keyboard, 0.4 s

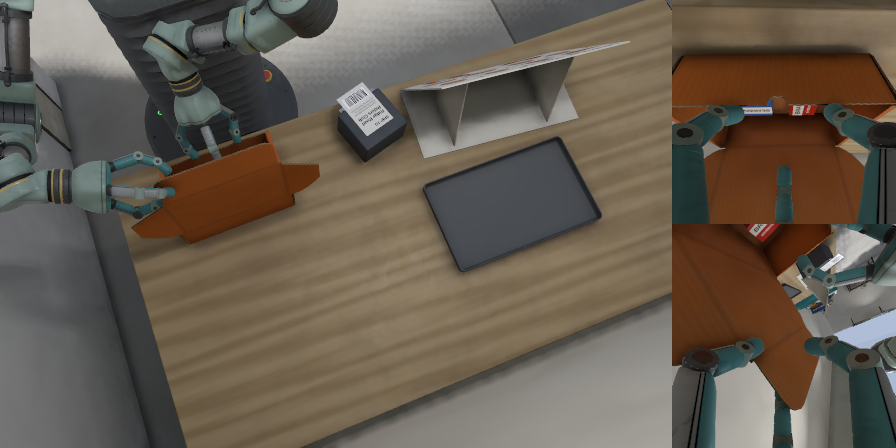R -288 902 315, 93 34 11, 23 -81 55, 51, tips 0 -32 146, 29 16 146, -32 16 147. L -229 1045 447, 23 82 -52, 65 27 71, 93, tips 0 55 147, 46 -28 146, -47 -27 146. Base. Camera 1956, 2 96 27, 100 -2 0

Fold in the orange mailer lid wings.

R> a7 f10 w7 k26 q7 x2 middle 1 -2 0 L> z4 index 1 1 0
